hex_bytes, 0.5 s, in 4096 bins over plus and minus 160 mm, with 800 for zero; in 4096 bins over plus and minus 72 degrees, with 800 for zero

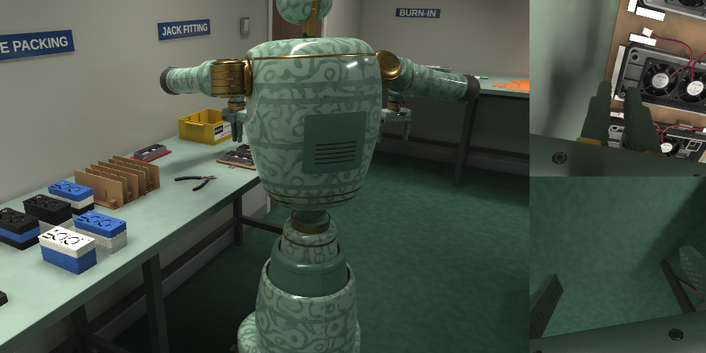R 518 542 1704, 0 100 0, -96 0 -27, 110. L -108 545 1703, 1 100 -1, 87 -1 -50, 13. Base. Camera 607, 0 38 92, 100 0 0

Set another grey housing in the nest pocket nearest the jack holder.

8008008008008008000003EE5474E7813809800E09800800800
